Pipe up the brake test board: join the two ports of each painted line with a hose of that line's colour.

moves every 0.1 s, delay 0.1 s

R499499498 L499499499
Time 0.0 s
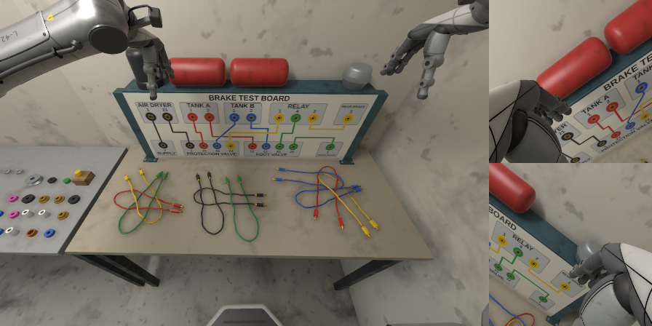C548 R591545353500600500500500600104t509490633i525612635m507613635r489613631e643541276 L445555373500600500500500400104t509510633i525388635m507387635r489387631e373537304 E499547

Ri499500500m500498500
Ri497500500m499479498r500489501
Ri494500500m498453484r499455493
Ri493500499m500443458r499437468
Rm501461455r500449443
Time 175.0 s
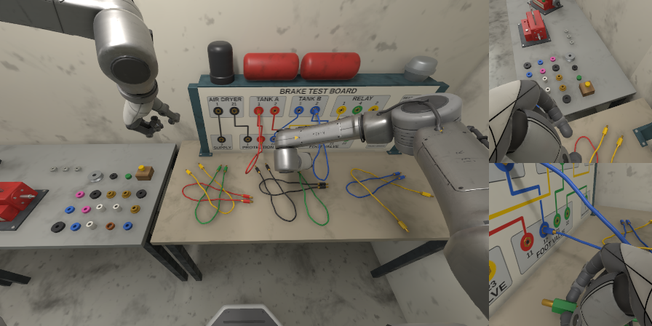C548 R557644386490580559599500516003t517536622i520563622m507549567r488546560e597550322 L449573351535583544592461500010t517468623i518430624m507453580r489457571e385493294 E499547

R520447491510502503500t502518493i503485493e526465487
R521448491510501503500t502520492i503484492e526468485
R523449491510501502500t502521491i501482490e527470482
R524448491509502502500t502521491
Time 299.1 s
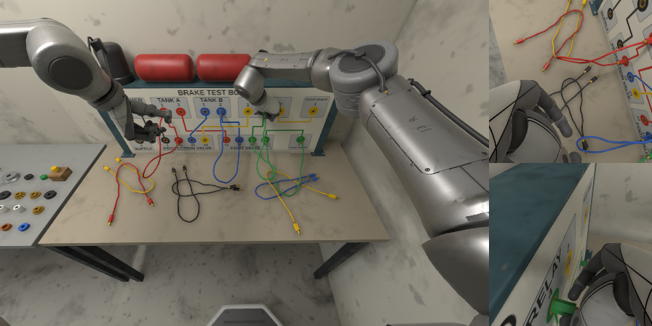C548 R523609419484585551598520498010t517532623i518569624m506547579r489543571e558533330 L449575352569558544564423501011t517468622i518430624m507453580r489457571e364512282 E499547

R508493454499500502500 L496529513501493517500
R510498447498499503500 L494539517501491518500
R513502445498499503500 L492546520501491518500e531508543
R516504446498499503500 L491550522501492517500e533513543
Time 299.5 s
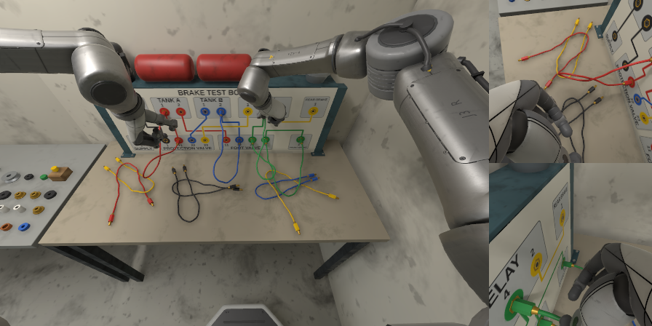C548 R525607404482584551598522498010t517532623i518569624m507547580r489543571e568525328 L446586357553569550577437506011t517469622i518429624m507453580r489457571e370512292 E499547

R519505447497500504500 L490551522500492515500e533519541
R521505448497500504500 L491551522500492514500
R523505448497499504500 L491551522500493514500
R526506449497499504500e535492486 L491552521501493514500
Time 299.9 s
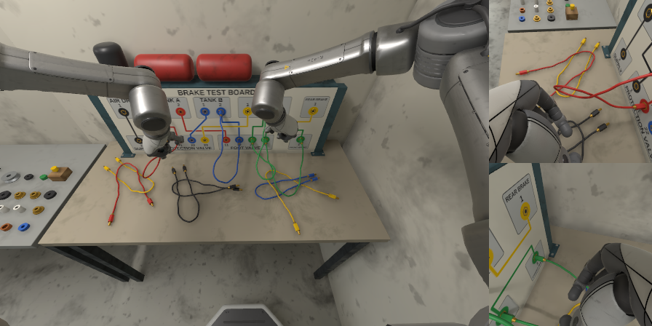C548 R533609380477584549596527499010t517532623i518569624m507547580r489543571e587517322 L440610368529578555589456515011t517469622i518429624m507453580r489457571e386522311 E499547

R528507450497499504500e535494485 L491553521501493514500
R529508451497499505500e537497483 L492552522500494514500
R529508454497499505500 L493552522500494513500
R525507463497499505500 L493553521500493514500
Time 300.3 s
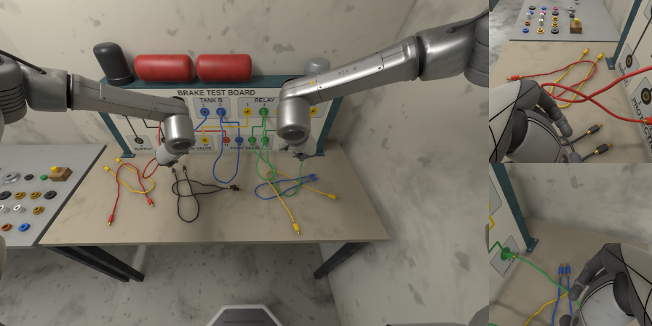C548 R543612360470583546594534500010t517532623i518569624m507547580r489543571e602515314 L436632378509582557594474523011t517469622i518429624m507453580r489457571e401537322 E499547

R518505474497499505500 L494553520500493514500
R509502486 L494554521500493515500
L495553520500493515500
L497544514500495511500
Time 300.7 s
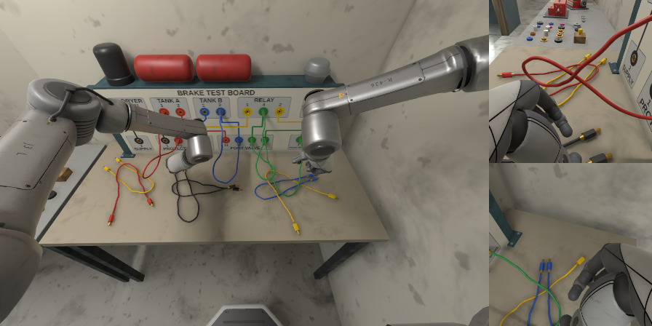C548 R549614351465583544592539500010t517532623i518569624m507547580r489543571e608516310 L432651386489582557594491531011t517469622i518429624m507453580r489457571e414552328 E499547

R499500499 L498530508500497505500
L499514503
L499504500
hold
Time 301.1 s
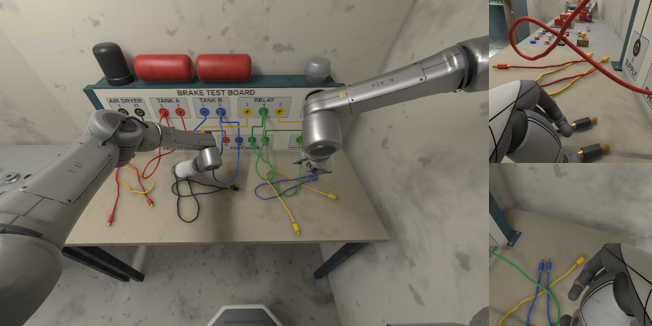C548 R549614350465583544592539500010t517532623i518569624m507547580r489543571e609516310 L432665391478581555593500537011t517469622i518429624m507453580r489457571e426567328 E499547

hold
hold
hold
R499499500 L499499499
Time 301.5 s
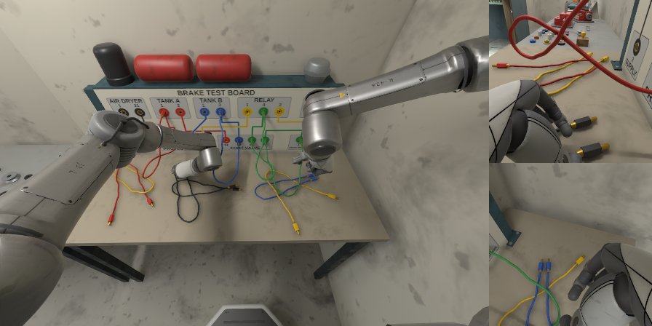C548 R549614351465583544592539500010t517532623i518569624m507547580r489543571e609516310 L431665391478580555593500536011t517469622i518429624m507453580r489457571e426567328 E499547

R498499500 L498499499
hold
hold
hold
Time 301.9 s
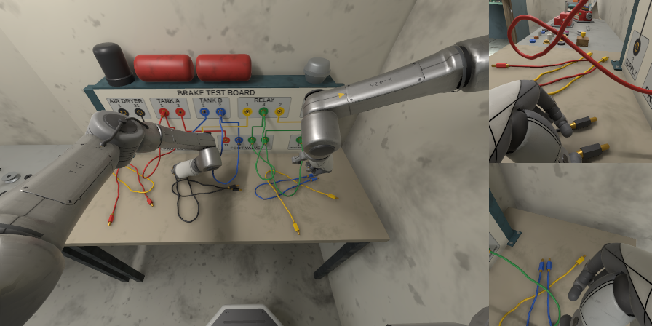C548 R549614351465583544592539500010t517532623i518569624m507547580r489543571e608516310 L431665391478580555593500536011t517469622i518429624m507453580r489457571e426567328 E499547

L496507507
L493514514499500500500
L493516513
L496515508
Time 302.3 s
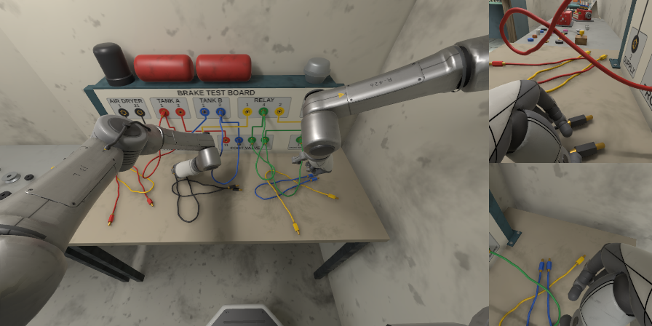C548 R549614351465583544592539500010t517532623i518569624m507547580r489543571e608516310 L429669395478581554593501537011t517469622i518429624m507453580r489457571e429573327 E499547

L498512503
L499509500
L500504499
hold
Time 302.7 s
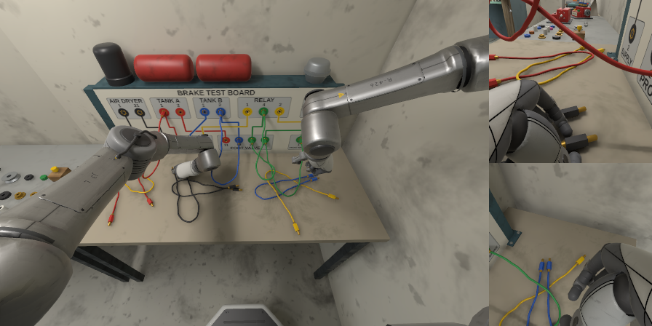C548 R549614351465583544592539500010t517532623i518569624m507547580r489543571e608516310 L428673397478581555593500537011t517468622i518430624m507453580r489457571e431576326 E499547

Lt500498501i500503500
Lt500496501i500505500
hold
Lt500496501i500504501
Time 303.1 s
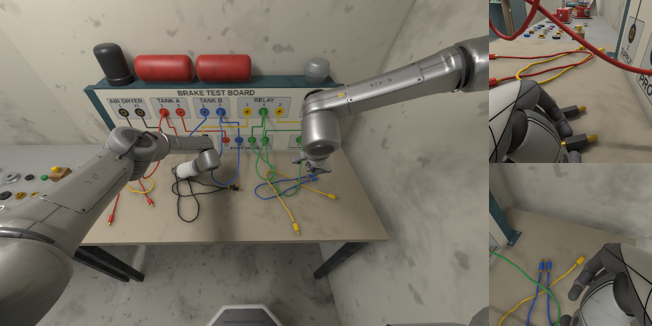C548 R549614351465583544592539500010t517532623i518569624m507547580r489543571e608516311 L429673397478581555593500536008t517467622i518432623m507453580r489457571e431577327 E499547

Lt501496501i501504501
Lt500500501i500501500
Lt501491497i502509496m500500498r500500498
Lt502484494i503516492m500500496r500500497
Lt502478492i504520489r500500497
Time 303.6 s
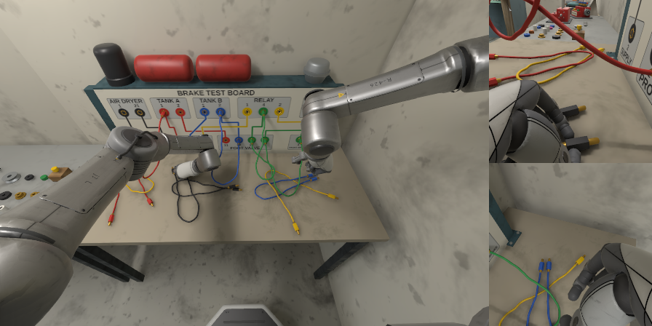C548 R549614351465583544592539500010t517532623i518569624m507547580r489543571e608516311 L429673397478581555593500536004t517464622i519435624m507453580r489457571e431577327 E499547

Lt502479492m500500497r500500497
L498501498500500500500t502480493m500500497r500500497
L498497498t502480493m500500497r500500497
L498491498t502480493m500500497r500499497
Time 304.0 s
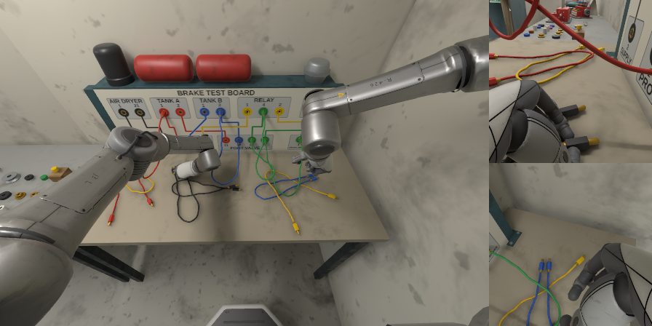C548 R549614351465583544592539500010t517532623i518569624m507547580r489543571e608516311 L429674397478581555593500536002t518463621i519437623m507453575r489457567e431576326 E499547

L499484498t502482493i504517491m500500497r500499497
L500477499t501485494i503514493m500500497r500499497
L500475498t501491497i502508496m500500497r500499497
L500480499t501492497m500499497
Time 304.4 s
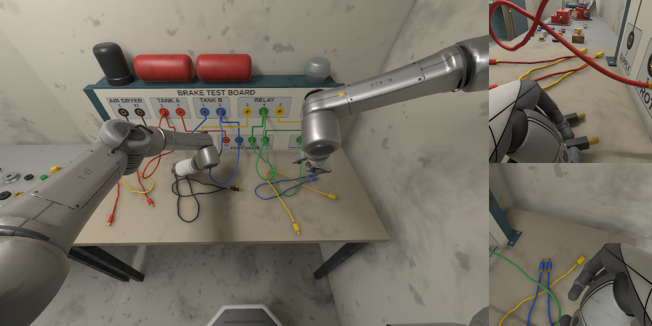C548 R549614351465583544592539500010t517532623i518569624m507547580r489543571e608516310 L429667397479581555593500536001t518463622i519437623m507453570r489455562e427569328 E499547

L499490499t501492497r500499499
Lt501492497r500498499
L499499499t501491497i501508497
Lt501491497
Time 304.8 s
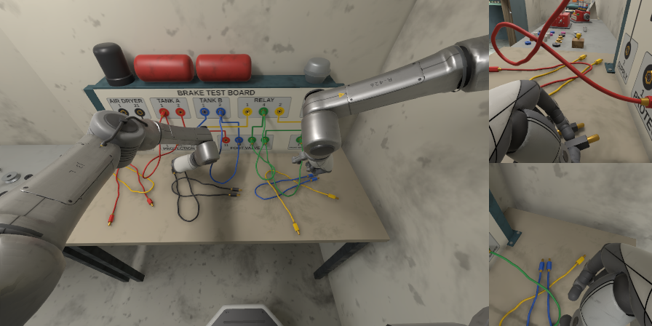C548 R549614351465583544592539500010t517532623i518569624m507547580r489543571e608516310 L429663397478581555593500536002t518462622i520438623m507452568r489454560e426567328 E499547

Lt501491497
L500493497t501487495i502512494
L500483493501501499500t501486495i502513494
L501473491502503495500t502484494i503514493
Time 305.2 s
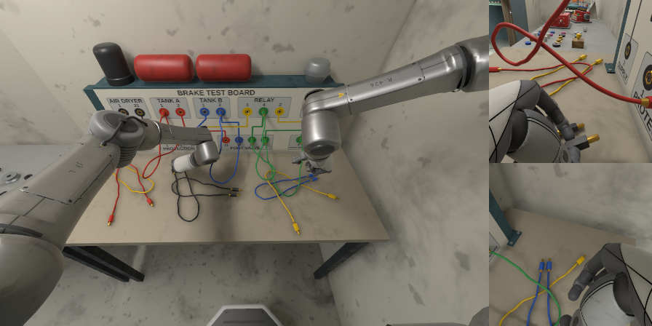C548 R549614351465583544592539500010t517532623i518569624m507547580r489543571e608516310 L429662396479581555593500536001t518462622i519438623m507452568r489453560e424564328 E499547

L502465489504507490500t502484493
L503461488506509486500t502481492i502518490
L505461489507510485500t503478490i500520487
L508462491506510485500t503475488i501523485
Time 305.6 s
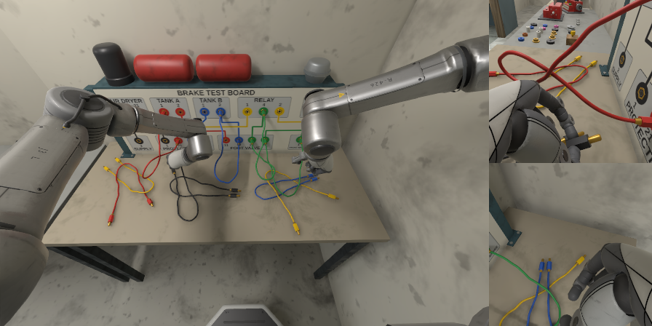C548 R549614351465583544592539500010t517532623i518569624m507547580r489543571e608516310 L431648392496579562595484526000t518462622i521438623m507452568r489453560e408547326 E499547

L510462493506510484500t503474488i504523485
L511464495505510484500t504474487i505524484r500501501
L512466496505510484500t504473486m500500501e470478482
L512467497505510484500t504473486i505525483e473481482
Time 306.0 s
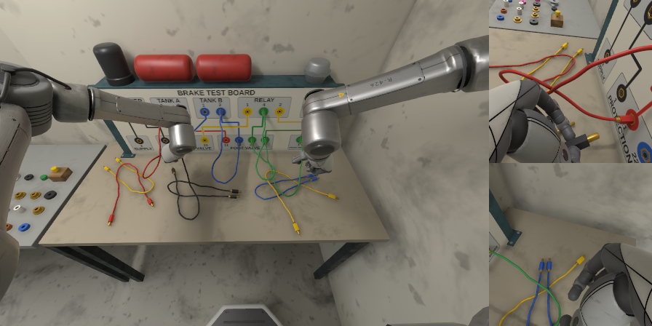C548 R549614351465583544592539500010t517532623i518569624m507547580r489543571e608516310 L435634391519573566593464513000t518461622i520438623m507452568r489453560e397538321 E499547

L513467498505511484500t504472485e474484481
L512467500505511484500t504471485i506526482
L511468500505510484500t504471484
L511469501504510484500t504470484i506527481m500500499
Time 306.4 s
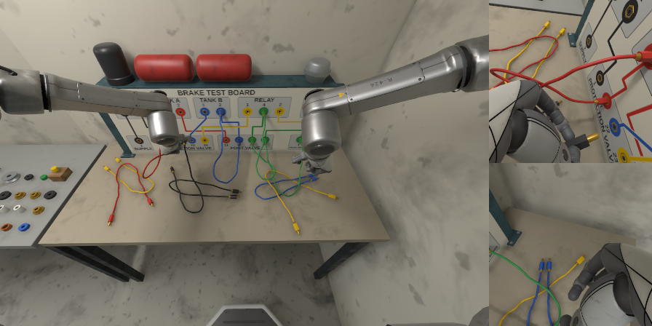C548 R549614351465583544592539500010t517532623i518569624m507547580r489543571e609516310 L442619390546559566581442495000t518461622i519438623m507452569r489454561e383529311 E499547

L510470500504511483500t504469483i506527480
L508470501504511483500t504469483r500499499
L506469501503511483500t504470483
L504471501503509486500t504470483
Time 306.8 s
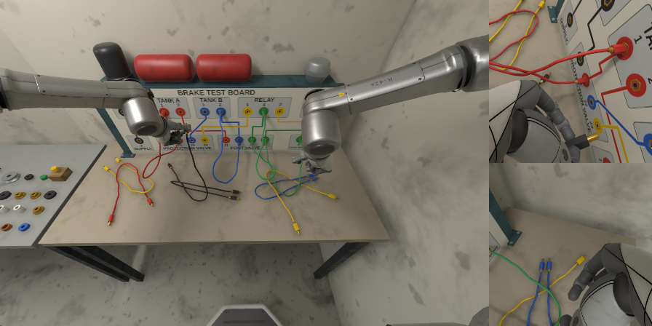C548 R549614351465583544592539500010t517532623i518569624m507547580r489543571e609516310 L447606391567543560564426481000t518461622i519438623m507452568r489453560e374528302 E499547

L501474501502506491500t505470483e491498490
L501482500501503496500t505470483e496497495
Lt505470483e500499500
L502498499t505470483
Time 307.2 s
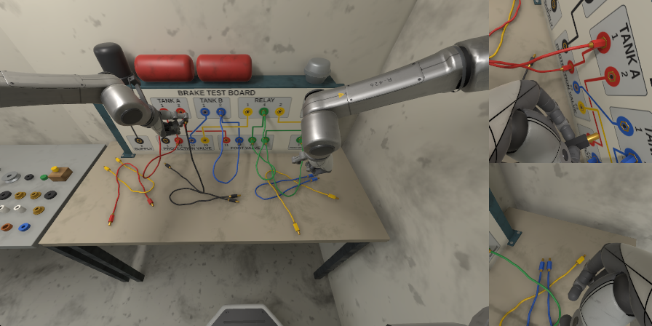C548 R549614351465583544592539500010t517532623i518569624m507547580r489543571e609516311 L448597391575534556555420475000t518461622i519438623m507452568r489453560e371527299 E499547

L501499499t505470483
Lt505470483
L500499498t505470483
Lt505470483
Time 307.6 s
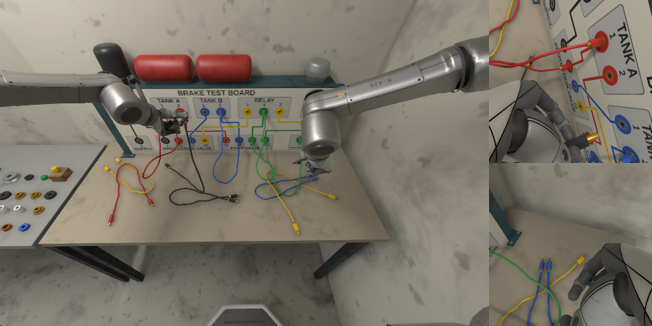C548 R549614351465583544592539500010t517532623i518569624m507547580r489543571e608516311 L448597391576534556554420475000t518461622i519438623m507452568r489453560e371527299 E499547

L501499497t505470483
Lt505470483
Lt505470483
Lt505470483
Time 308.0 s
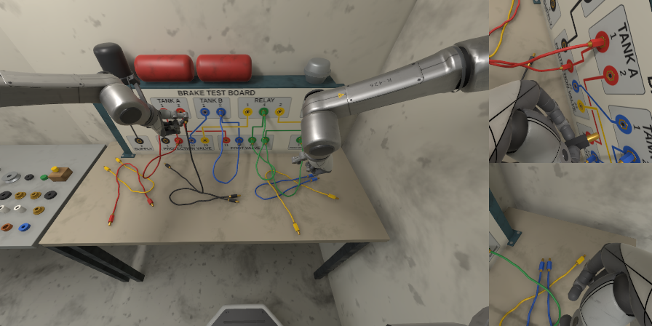C548 R549614351465583544592539500010t517532623i518569624m507547580r489543571e609516311 L448597391576534556554420475000t518461622i519438623m507452568r489453560e371526298 E499547

Lt505470483
Lt505470483
Lt505470483
Lt505470483
Lt505470483
Lt505470483
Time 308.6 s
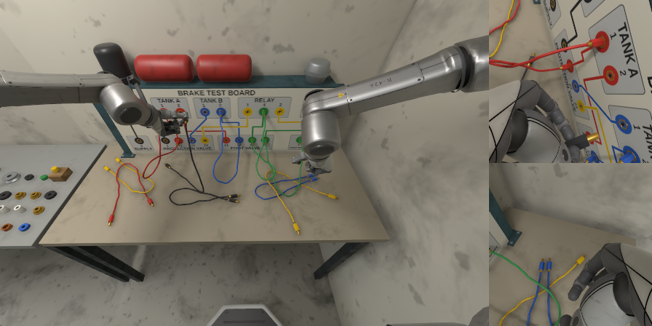C548 R549614351465583544592539500010t517532623i518569624m507547580r489543571e609516311 L448597391576534556554420475000t518461622i519438623m507452568r489453560e371526298 E499547

Lt505470483
Rt500499500i499501500 Lt505470483
R499498497502498501500 Lt505470483
R495496495504495502500 Lt505470483
R482496494507491503500 Lt505470483
R467499496509487504500 Lt505470483
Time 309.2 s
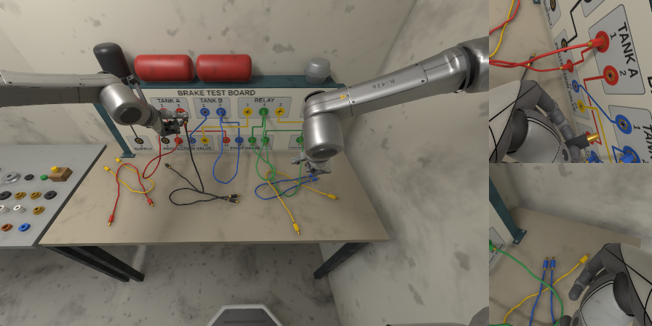C548 R545613350460580546591541508011t516531623i518570624m507547580r489543571e608516310 L448597391576534556554420475000t518461622i519438623m507452568r489453560e370526299 E499547

R455503499509487504500e472507519 Lt505470483
R450505501508488504500e465509522 Lt505470483
R448506503507489504500e464512522 Lt505470483
R448506503506490504500e464516520 Lt505470483
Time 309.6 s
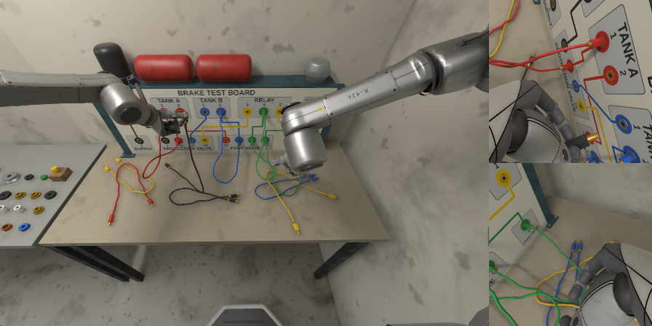C548 R525615351448572546586543529011t516531623i518570624m507547580r489543571e596519319 L448597391576534556554420475000t518461622i519438623m507452568r489453560e371526298 E499547

R449507504506491505500e464517518 Lt505470483
R449508505506491505500e463518516 L502498498t505470483
R449509505506491505500e464519515 Lt505470483i506527481
R449509506505491505500e464519512 Lt505470483
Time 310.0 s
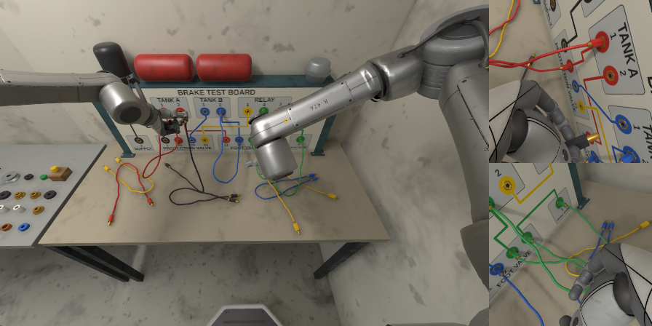C548 R503618354438565544578545543011t516531623i518570624m507547580r489543571e581525326 L448596391576534556554420475000t518461622i519438623m507452568r489453560e371526298 E499547

R449509508505491505500 Lt505470483
R450510509505491505500 Lt505470483
R452510510505491505500 Lt505470483
R452512511505491506500 Lt505470483
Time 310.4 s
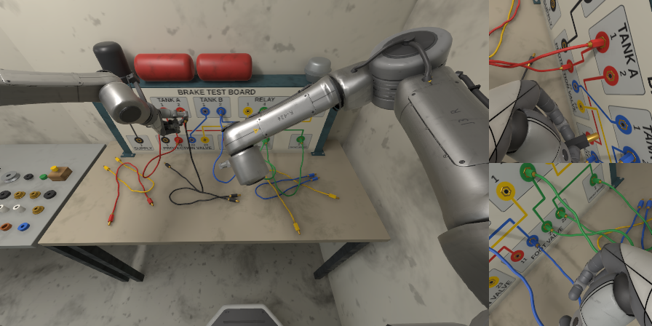C548 R481621358429558540569547555011t516531623i518570624m507547580r489543571e567533330 L448596391576534556554420475000t518461622i519438623m507452568r489453560e371526298 E499547

R453514514505490507500e474525504 Lt505470483
R455515516505489507500e477523502 Lt505470483
R465513514504492506500e480521501 Lt505470483
R477510511503495503500 Lt505470483
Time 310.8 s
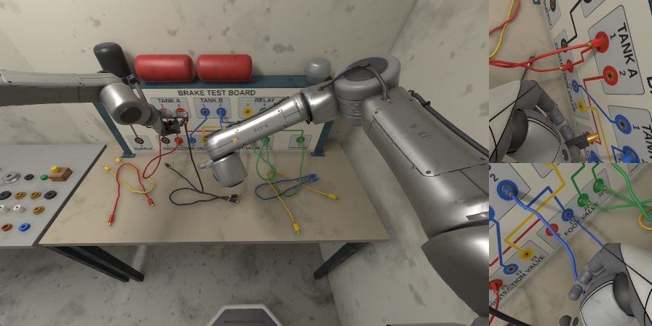C548 R464627364420550533557548566011t516531623i518570624m507547580r489543571e559541331 L449597391576534556554420475000t518461622i519438623m507452568r489453560e371526298 E499547

R490505507 Lt505470483
R498501503 Lt505470483
Lt505470483
R502499499500500501500 Lt505470483
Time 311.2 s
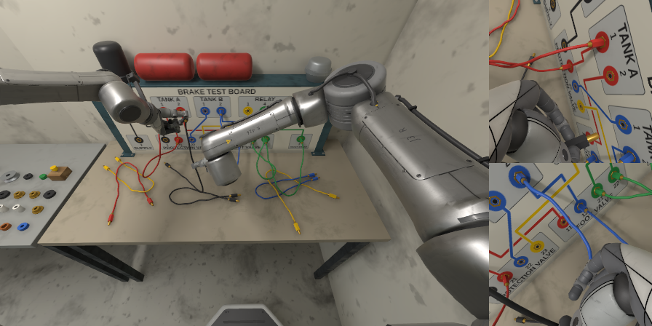C548 R459628366418548532555548569011t516531623i518570624m507547580r489543571e555544331 L449596391576534556554420475000t518461622i519438623m507452568r489453560e371526298 E499547

Lt505470483
Lt505470483
Lt505470483
Lt505470483
R502499498 Lt505470483
R503498498 Lt505470483
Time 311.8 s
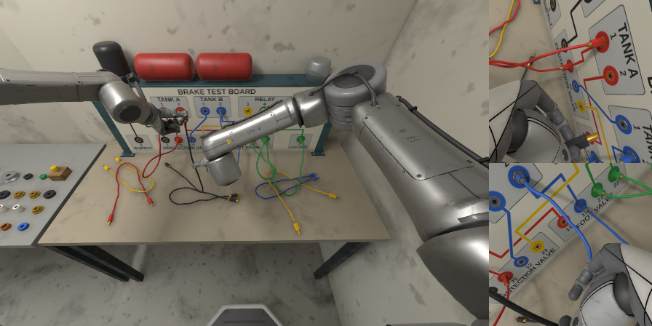C548 R459628366418547532554548569011t516531623i518570624m507547580r489543571e555544331 L449596391576534556554420475000t518461622i519438623m507452568r489453560e371526298 E499547

Lt505470483
Lt505470483
Lt505470483
Lt505470483
R500500495 Lt505470483
R499500487500501500500 Lt505469483
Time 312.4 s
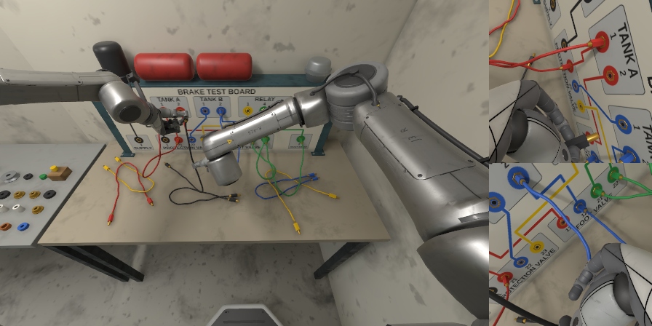C548 R459628366418547532554548569011t516531623i518570624m507547580r489543571e556544331 L449596391576534556554420475000t518461622i519438623m507452568r489453560e371526298 E499547

R493500488 Lt505470483
R482499503 Lt505470483
R475499515t501504500i501497500 Lt505470483
R477499517t501506500i501495500 Lt505469483
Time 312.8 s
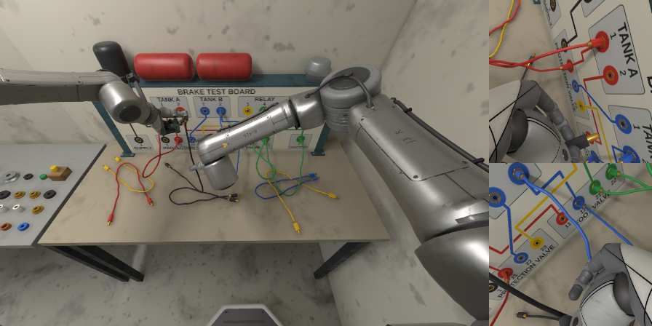C548 R456628364418547532555548568011t516531623i518570624m507547580r489543571e552545331 L449596391576534556554420475000t518461622i519438623m507452568r489453560e371526298 E499547

R485499511 Lt505469482
R494499505501500500500t501506500i500495500 Lt505470482
R501501501t501506500i500495500 Lt505470483
R503503500t501506500i500495500 Lt505470483
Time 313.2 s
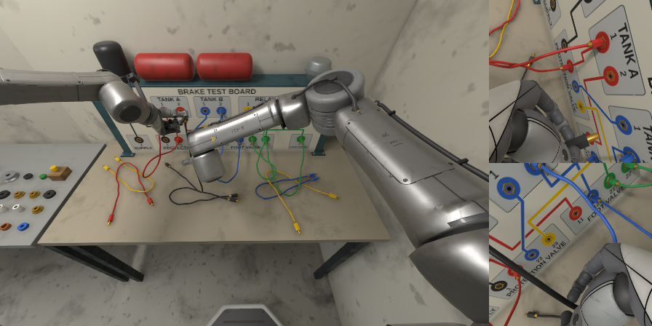C548 R449628370418547532555548568002t518538623i519565624m507547580r489543571e546547330 L449596391576534556554420475000t518461622i519438623m507452568r489453560e371526298 E499547

R502507500t501506500i501495500 L501494497t505469483e501496501
R501512502t501506500i501495500 L501483495t505469482
R501519503t501506500i501495500 L502468492503499501500t505470482
R502526504i501494499 L503455488508497504500t505470482
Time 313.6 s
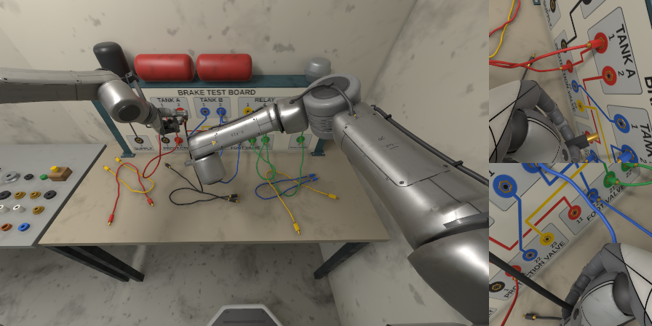C548 R449633370418547533555548569000t519545623i520559624m507547580r489543571e546550330 L449594390576534556554420475000t518461622i519438623m507452568r489453560e371524297 E499547

R503529505t501504499i501494498e494521497 L505445485513496507500t505470483
R504531505t501503499i500496498 L506443484514496509500t505470483
R503528505t501507497i500495497m500500499 L506442484515495509500t505470483
R503523504t501510496i501492495m500500497r500501497 L506444484515495508500t505470483e502478490
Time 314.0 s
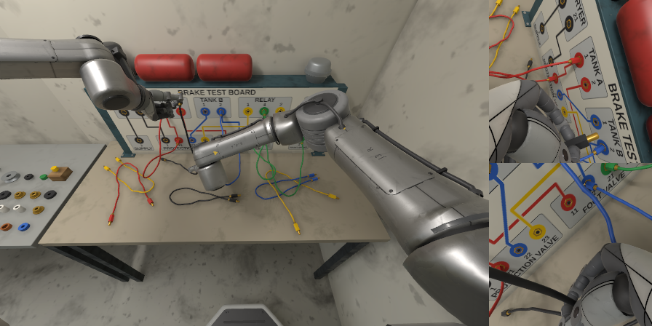C548 R449646374418547533555548569000t519546624i519558625m507547580r489543571e543561329 L449571385569530565563431465000t518461622i519438623m507452568r489453560e369513290 E499547

R502515502t502512495i502490494m500500496r500500497 L506442484516495507500t505470482e504478491
R501506500t501511495i502490495r500500497 L507443484517495507500t505470482e504481493
Rt501511495m500500497r500500497 L508443484517495506500t505470482e505483494
Rt501511495m500500497r500500497 L508443484518494506500t505470483e506484496
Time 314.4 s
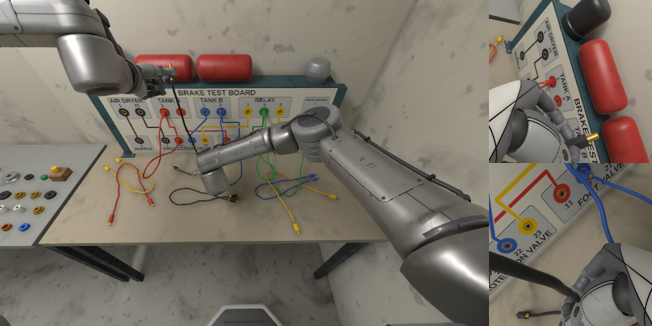C548 R450652375418547533555548569000t519547623i519558624m507547576r489543568e542564328 L451551380563521575571445456000t518461622i519438623m507452568r489453560e369506286 E499547

Rt501511496m500500497r500501497 L508443484518494506500t505470483e508484498
Rt501511496m500500497r500501497 L508443485519494505500t505470482e509484499
Rt501510496m500500497r500501497 L507445487519494505500t505470482e510485500
Rt501510495m500500497r500501497 L507446489519495504500t505470482e510487501
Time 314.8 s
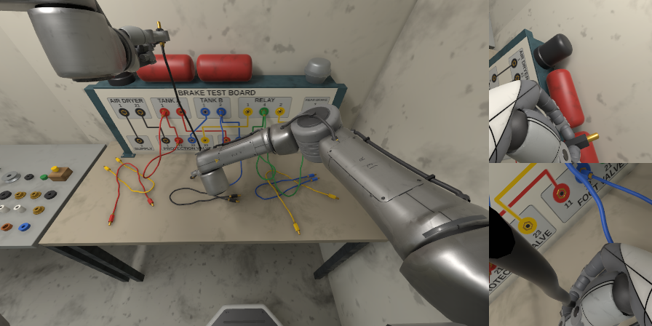C548 R450652375418547533555548569000t519547623i519558625m507547573r489544564e542564328 L453527374556506583578462450000t518461622i519438623m507452568r489453560e372499284 E499547

Rt501510495m500500497 L507446490519495504500t505470482e510488503
Rt501510496m500501497r500501498 L506448492520494503500t505470482e511488505
Rt501510496r500501499 L504454494517495502500t505470482e510490504
Rt501510496 L503463496510497501500t505470482e506493500
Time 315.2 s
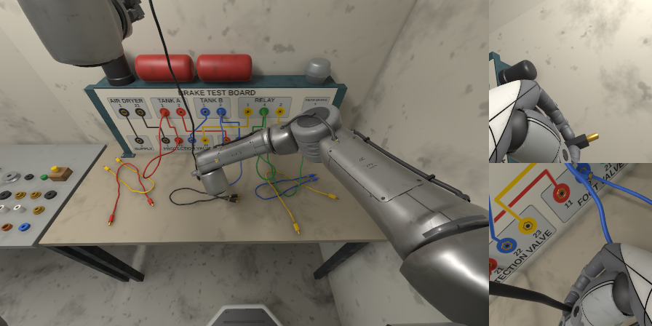C548 R450652375418547533555548569000t519547623i519558625m507548568r489546560e542564328 L454502370549483586584483449000t518461622i519438623m507452568r489453560e377492284 E499547

Rt501510495 L502475498t504471484i506527482e503496498
Rt501510495 L501488498t504476487i505522486m500499499r500500499e501499499
Rt501510496 L501495498501500500500t503481490i504517490m500499498r500499498
Rt501510496 Lt502486493i502513493
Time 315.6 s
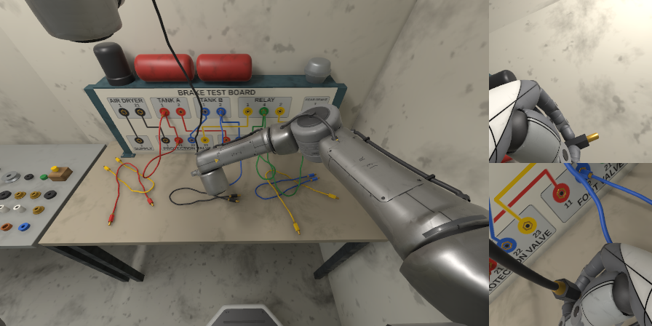C548 R450651375418547533555548569000t519547623i519558625m507548568r489546560e542564328 L454493370547479585585486449000t518461622i519438624m507451567r489453559e377490283 E499547

Rt501510496 L502500499t502486493r500500501
Rt501510495 Lm500500501
Rt501510495
Rt501510496
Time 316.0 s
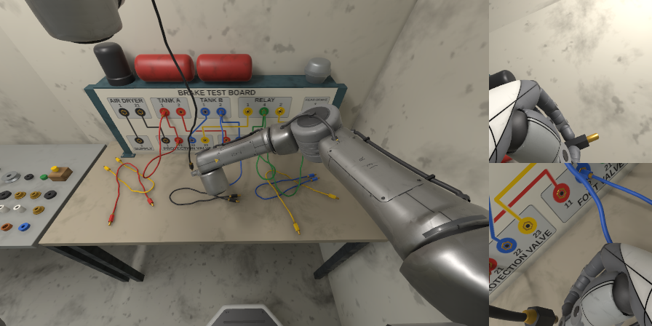C548 R450652375418547533555548569000t519547623i519558625m507548568r489546560e542564328 L455493370547478585585486449001t518461622i519438623m507451567r489453560e377491283 E499547

Rt501510496
Rt501510496
Rt501510495
Rt501510495
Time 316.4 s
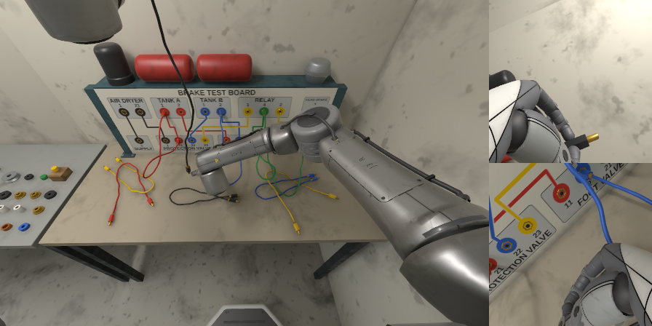C548 R450652375418547533555548569000t519547623i519558625m507548568r489546560e542564328 L454493370547478585585486449001t518461622i519438623m507451567r489453560e377491283 E499547

Rt501510496
Rt501510496
Rt501510496
Rt501510495
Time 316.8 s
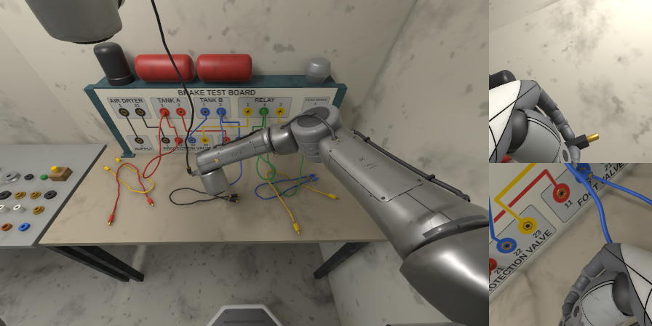C548 R450652375418547533555548569000t519547623i519558625m507548568r489546560e542564328 L454493370547478585585486449001t518461622i519438623m507451567r489453560e377491283 E499547

Rt501510495
Rt501510496
Rt501510496
Rt501510496
